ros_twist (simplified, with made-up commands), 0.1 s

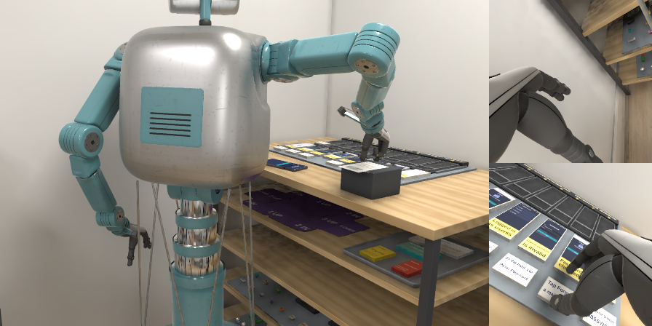R 259 -473 892, 17 21 -96, 79 -61 0, 24, tips 15 20 125, 15 74 125, 6 44 74. L 100 270 532, 14 0 -99, -99 0 -14, 96, tips 15 12 123, 21 -106 124, 4 -106 125. Base. Camera -1183 -568 1200, 92 32 -22, 33 -94 1

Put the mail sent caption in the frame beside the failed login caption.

right_twist: {linear: {x: -0.003, y: -0.006, z: -0.002}, angular: {x: 0.00, y: 0.00, z: 0.00}}
right_gripper: {position: 0.025}
right_thumb: {thumb_x: 0.000, thumb_y: 0.000, thumb_z: 0.000}
right_index: {index_x: 0.000, index_y: 0.000, index_z: 0.000}
right_middle: {middle_x: 0.000, middle_y: 0.000, middle_z: 0.000}
left_twist: {linear: {x: 0.000, y: 0.000, z: 0.000}, angular: {x: 0.00, y: 0.00, z: 0.00}}
left_gripper: {position: 0.096}
left_thumb: {thumb_x: 0.000, thumb_y: 0.000, thumb_z: 0.000}
left_index: {index_x: 0.000, index_y: 0.000, index_z: 0.000}
left_middle: {middle_x: 0.000, middle_y: 0.000, middle_z: 0.000}
cmd_vel: {linear: {x: 0.000, y: 0.000}, angular: {z: 0.00}}
